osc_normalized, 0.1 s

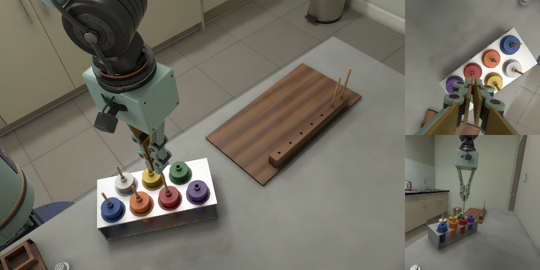R 356 -505 1049, 0 0 -100, -18 98 0, 4. Base. Camera 174 -884 1633, 39 48 -79, 70 -71 -9

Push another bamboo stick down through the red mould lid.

[-0.001, -0.001, -0.090, 0.000, 0.000, 0.000, 1.00, 0.000, 0.000, 0.000]
